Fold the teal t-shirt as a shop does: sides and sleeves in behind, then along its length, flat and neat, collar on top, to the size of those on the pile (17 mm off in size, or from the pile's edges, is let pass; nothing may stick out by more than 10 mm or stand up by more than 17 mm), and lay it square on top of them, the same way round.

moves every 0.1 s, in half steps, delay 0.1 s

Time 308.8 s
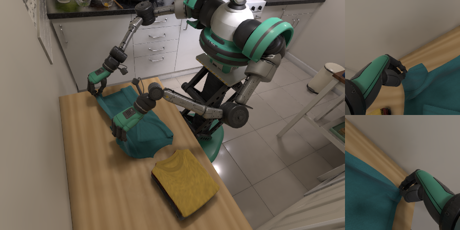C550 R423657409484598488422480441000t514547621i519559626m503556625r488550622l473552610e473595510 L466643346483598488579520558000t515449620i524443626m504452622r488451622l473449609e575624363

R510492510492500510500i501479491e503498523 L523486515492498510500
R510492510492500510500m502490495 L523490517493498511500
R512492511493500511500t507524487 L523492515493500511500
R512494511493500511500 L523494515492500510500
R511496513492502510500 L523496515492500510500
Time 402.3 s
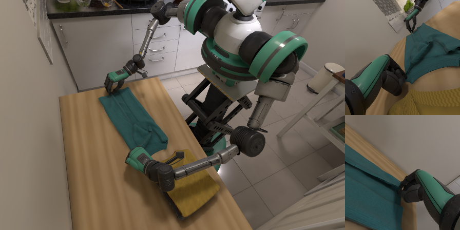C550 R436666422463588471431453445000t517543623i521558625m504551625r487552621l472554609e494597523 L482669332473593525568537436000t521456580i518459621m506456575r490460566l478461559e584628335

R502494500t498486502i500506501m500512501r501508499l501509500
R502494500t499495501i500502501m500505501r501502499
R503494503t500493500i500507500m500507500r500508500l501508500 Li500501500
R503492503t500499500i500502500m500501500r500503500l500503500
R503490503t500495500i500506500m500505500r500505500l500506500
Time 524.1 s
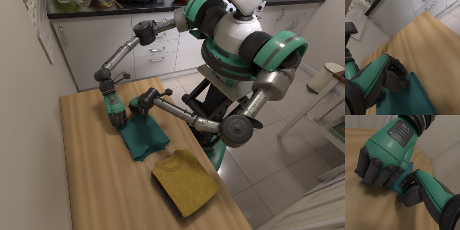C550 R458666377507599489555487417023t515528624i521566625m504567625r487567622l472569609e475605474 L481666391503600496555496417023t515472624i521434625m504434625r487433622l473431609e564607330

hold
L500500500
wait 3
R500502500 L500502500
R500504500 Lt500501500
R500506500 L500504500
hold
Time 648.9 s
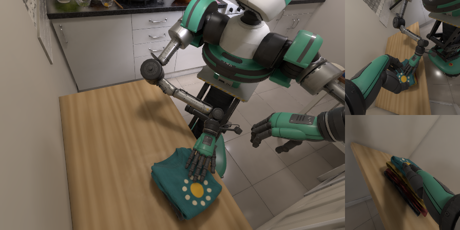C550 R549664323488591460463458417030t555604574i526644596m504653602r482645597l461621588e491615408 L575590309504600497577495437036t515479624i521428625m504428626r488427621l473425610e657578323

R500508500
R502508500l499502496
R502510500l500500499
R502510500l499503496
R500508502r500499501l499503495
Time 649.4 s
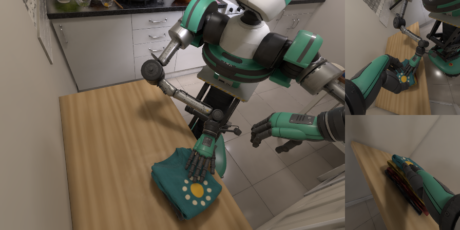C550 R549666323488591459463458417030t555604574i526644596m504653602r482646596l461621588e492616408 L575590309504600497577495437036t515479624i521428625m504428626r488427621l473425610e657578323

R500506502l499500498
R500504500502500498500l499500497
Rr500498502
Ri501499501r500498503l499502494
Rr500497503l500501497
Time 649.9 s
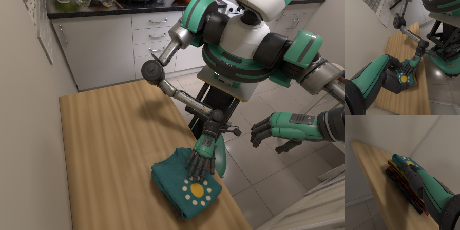C550 R549667323488591459463458417031t555604574i526644596m504654601r482646596l460623583e492616408 L575590309504600497577495437036t515479624i521428625m504428626r488427621l473425610e657578323

hold
Rm501499502r500497503l500499503
Rl500499504
R500496500m501498502r501497504
R500484500l501498503
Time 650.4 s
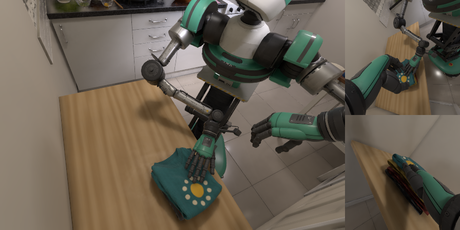C550 R549667323488591459463458417031t555604574i527644597m504654601r482646596l460624583e492616408 L575590309504600497577495437036t515479624i521428625m504428626r488427621l473425610e657578323

R500474500
R500468500
R500466500
R500466500m499501499r499501498l500501500e494484492
R498468500r499502498
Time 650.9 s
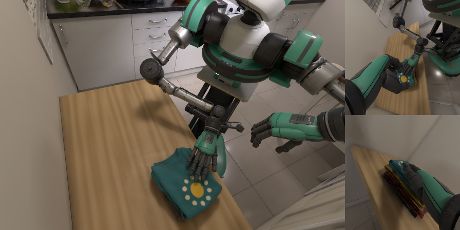C550 R549660323489591460463459417029t555604574i527643597m505652603r483643600l461622585e491615408 L575590309504600497577495437036t515479624i521428625m504428626r488427621l473425610e657578323

R494468501502504500500
R487466501504508499500r500501499
R481464502507512497500
R475466503509516496500
R469468503511520496500
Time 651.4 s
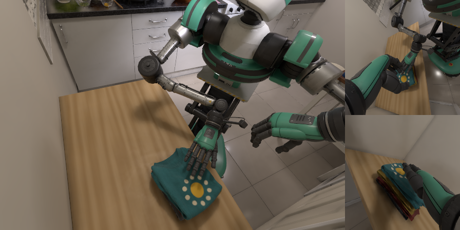C550 R546651323487593464457463418030t555604574i527643597m504653602r482645597l461623585e489612407 L575590309504600497577495437036t515479624i521428625m504428626r488427621l473425610e657578323

R460466503513524497500e495486493
R456464505515526495500e496484491
R452464506516528493500e498486491
R450464505518532494500
R458472505515526495500
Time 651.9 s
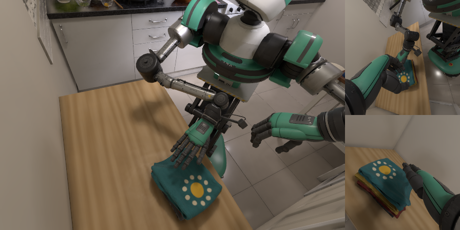C550 R535642325486597480436476427030t555604574i527643597m504653602r482645597l461623585e488609405 L575590309504600497577495437036t515479624i521428625m504428626r488427621l473425610e657578323

hold
hold
R500500500
hold
Rt504499501i499499502
Rt518482511i498491510m500493506r500498502
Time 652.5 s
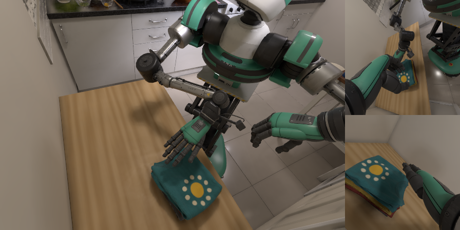C550 R531639326486598486430480431030t555604574i527643597m504653602r482645597l461623585e488607404 L575590309504600497577495437036t515479624i521428625m504428626r488427621l473425610e657578323

Rt521454529i496482517m500483514r502490510l501497504
Rt500426543i495473520m500469519r503482515l505493507
Rt458412539i496474516m500465515r504470519l509487513
Rt445430521m500477508r503478512l509486512
Rt458460504i499492504m500486503r502487506
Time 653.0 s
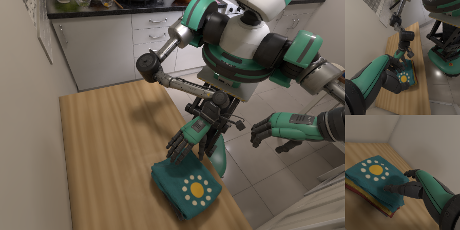C550 R531639326486598486430480431083t550516625i521612621m504616623r486619617l468613596e488607404 L575590309504600497577495437036t515479624i521428625m504428626r488427621l473425610e657578323

Rt479482497i500495502m500493501r501491503
Rt490492498m500495501l501498502
Rl501498501
hold
hold
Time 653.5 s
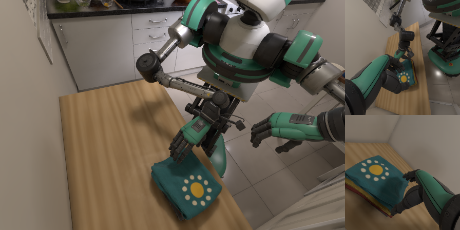C550 R531639326486598486430480431096t516488623i521605624m504606625r487607621l472604602e488607404 L575590309504600497577495437036t515479624i521428625m504428626r488427621l473425610e657578323

R500510500500502502500l501499501
R500522502
R500528502l501500500
R498526502498500500500l500501499
R498524500
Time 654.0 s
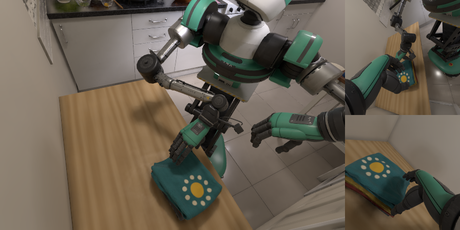C550 R531644326485598486430480432096t516488623i521605624m504606625r487607621l473602603e489609405 L575590309504600497577495437036t515479624i521428625m504428626r488427621l473425610e657578323

R498522500
R498520500
R498516500
R495510497
R491506494
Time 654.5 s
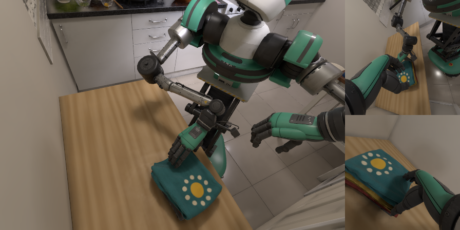C550 R530649326485598486430479432096t516488623i521605624m504606625r487607621l473601604e489611406 L575590309504600497577495437036t515479624i521428625m504428626r488427621l473425610e657578323

R490502492
R490498492e495490497
R490498492
R490498492
R489498493
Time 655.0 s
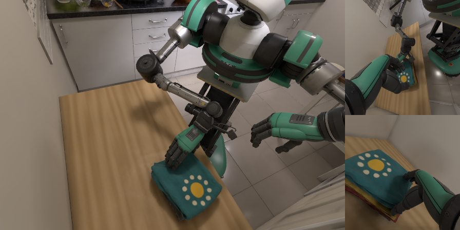C550 R527650324485598485430479432096t516488623i521605624m504606625r487607621l473601604e488610406 L575590309504600497577495437036t515479624i521428625m504428626r488427621l473425610e657578323

R489498493
R491498494
R493498496
hold
R498498500
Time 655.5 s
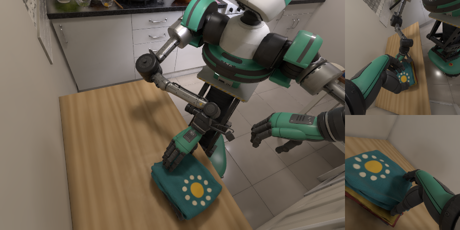C550 R525649322485598486430479432096t516488623i521605624m504606625r487607621l473601604e487610407 L575590309504600497577495437036t515479624i521428625m504428626r488427621l473425610e657578323

hold
hold
R500500500
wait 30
R503498503
R509498506
R511498507
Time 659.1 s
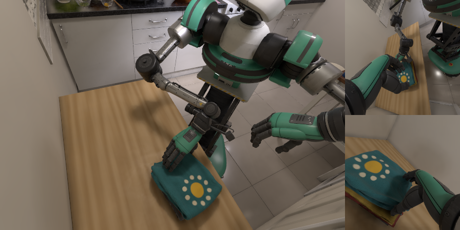C550 R525649322485598485430479432096t516488623i521605624m504606625r487607621l473601604e487610407 L575590309504600497577495437036t515479624i521428625m504428626r488427621l473425610e657578323

R511498507
R510494508
R512492509
R510488508
R507484506
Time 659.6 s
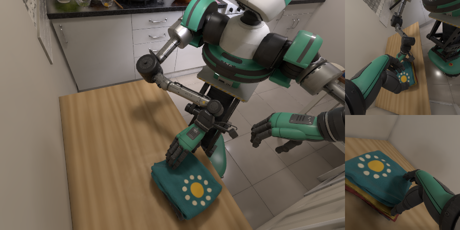C550 R528648324485598485430479432096t516488623i521605624m504606625r487607621l473601604e488610406 L575590309504600497577495437036t515479624i521428625m504428626r488427621l473425610e657578323

R502476500
R498472498
R495474497
R490476492
R483482484503500495500
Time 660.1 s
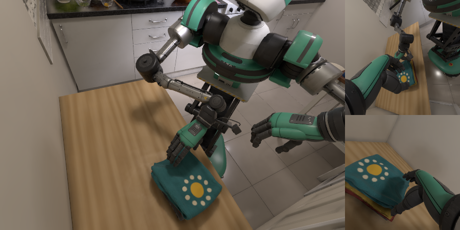C550 R528642324485598485429479432096t516488623i521605624m504606625r487607621l473601604e488609405 L575590309504600497577495437036t515479624i521428625m504428626r488427621l473425610e657578323

R479490475508502490500e497486495
R471492465514504483500e500484490
R467492456516504475500e503486488
R465496455516504473500
R464496459514506474500
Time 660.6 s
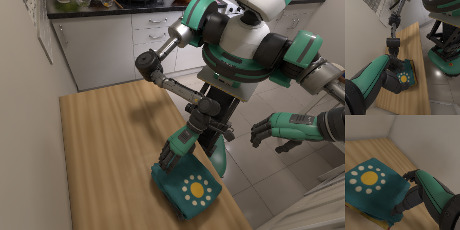C550 R521639316500600497426498433096t516488623i521605624m504606625r487607621l473601604e488605403 L575590309504600497577495437036t515479624i521428625m504428626r488427621l473425610e657578323

R465500465511506478500
R466502470511504480500
R465506474510504484500
R467508474507504485500
R474512480505504489500
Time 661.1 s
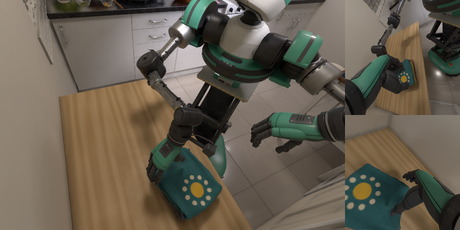C550 R513640308520598508425520437096t516488623i521605624m504606625r487607621l473601604e490603400 L575590309504600497577495437036t515479624i521428625m504428626r488427621l473425610e657578323

R482514488504504491500
R491514494
R498514500500500498500
R500514500500500498500
R500516500
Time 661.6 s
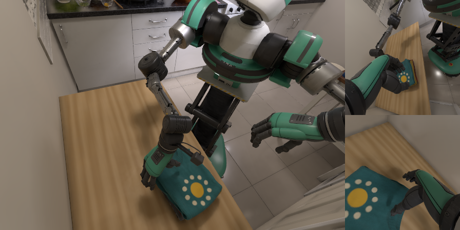C550 R510644305526596510425527439096t516488623i521605624m504606625r487607621l473601604e492603398 L575590309504600497577495437036t515479624i521428625m504428626r488427621l473425610e657578323

R502516500
R502518502
hold
R500504502
hold
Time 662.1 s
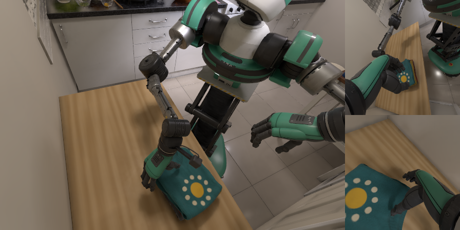C550 R510648306526596510425527439096t516488623i521605624m504606625r487607621l473601604e493605399 L575590309504600497577495437036t515479624i521428625m504428626r488427621l473425610e657578323

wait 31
R502500500
R507500504
R510502508502498498500
R512502511
R514500511
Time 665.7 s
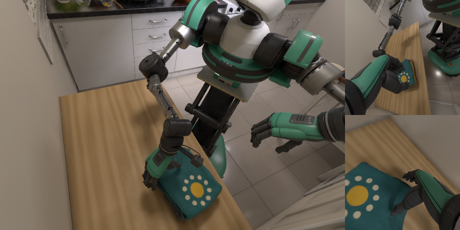C550 R511648307527596511426528439096t516488623i521605624m504606625r487607621l473601604e493605399 L575590309504600497577495437036t515479624i521428625m504428626r488427621l473425610e657578323

R514498509
R512496509
R512496511e493498503
R514496511
R514494509
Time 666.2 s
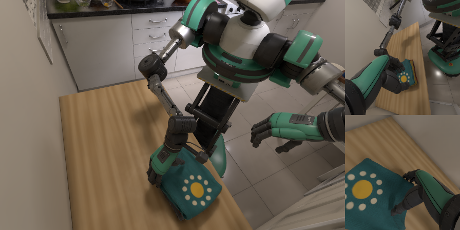C550 R515648309527596511426528439096t516488623i521605624m504606625r487607621l473601604e492606400 L575590309504600497577495437036t515479624i521428625m504428626r488427621l473425610e657578323

R514494509
R512496511
R512498511
R510500508
R509500506
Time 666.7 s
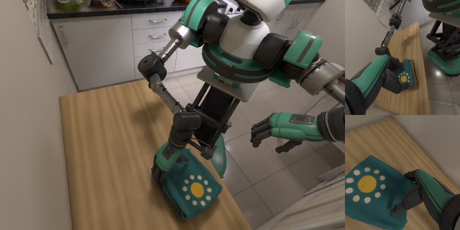C550 R518647312527596511426528439096t516488623i521606624m504606625r487607621l473601604e491607401 L575590309504600497577495437036t515479624i521428625m504428626r488427621l473425610e657579323

R509500506
R507500506
hold
hold
hold
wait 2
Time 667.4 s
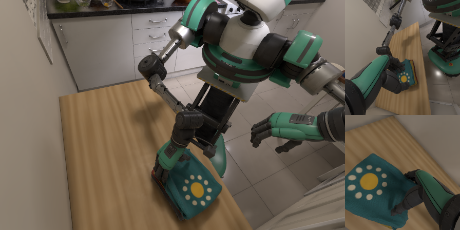C550 R520647313527596511426528439096t516488623i521606624m504606625r487607621l473601604e491607401 L575590309504600497577495437036t515479624i521428625m504428626r488427621l473425610e657579323

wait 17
R498498500
R497498497498502500500
R492498492
R486498489
R481494485
R479494485
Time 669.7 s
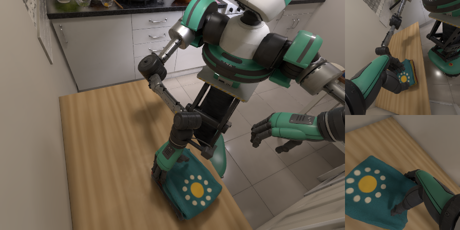C550 R518647311527596510425528440096t516488623i521606624m504606625r487607621l473601604e491607401 L575590309504600497577495437036t515479624i521428625m504428626r488427621l473425610e657579323

R477492485
R477488485
R481480485
R485476486
R486472491
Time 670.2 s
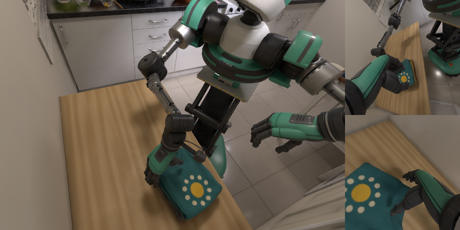C550 R512644307527596510425528440096t516488623i521606624m504606625r487607621l473601604e492604399 L575590309504600497577495437036t515479624i521428625m504428626r488427621l473425610e657579323

R489468493
R493472496
R497478497
R498486498
hold
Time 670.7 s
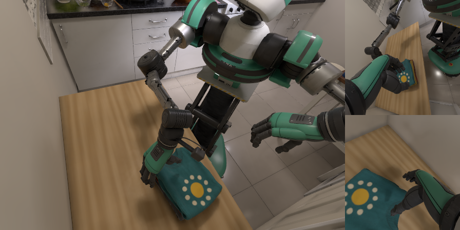C550 R510637305527596510425528440096t516488623i521606624m504606625r487607621l473601604e492600397 L575590309504600497577495437036t515479624i521428625m504428626r488427621l473425610e657579323

hold
hold
R500500502
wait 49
R491496514497490505500
R483494529493480511500e462504534
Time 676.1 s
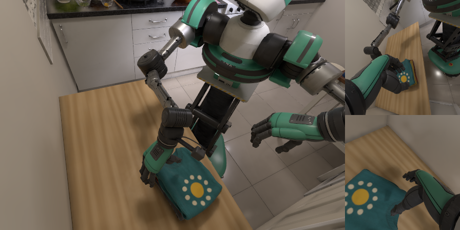C550 R509636305527596510426527439096t516488623i521606624m504606625r487607621l473601604e491600397 L575590309504600497577495437036t515479624i521428625m504428626r488427621l473425610e657579323

R480494536491478512500
R480492536491478512500
R479496538491478512500
R482496537489476512500
R482498537490478510500
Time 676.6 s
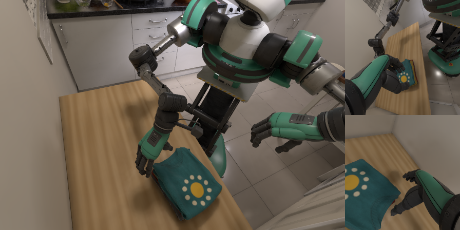C550 R503635315514599506438514423096t516488623i521606624m504606625r487607621l473601604e481602408 L575590309504600497577495437036t515479624i521428625m504428626r488427621l473425610e657579323

R480496536490478510500
R480498536490478508500
R480498536490478508500
R481498539490480508500
R481498539488480508500
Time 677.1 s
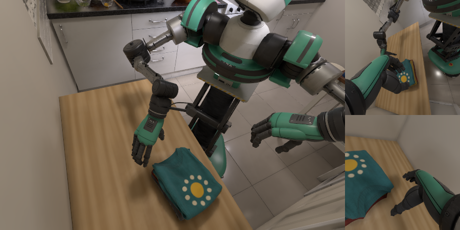C550 R498635324504600498454500411096t516488623i521606624m504606625r487607621l473601604e473604423 L575590309504600497577495437036t515479624i521428625m504428626r488427621l473425610e657579323

R481500539488480508500
R480500536490480506500e477488565
R480500536490480506500
R480502536488480506500
R481506539488480506500
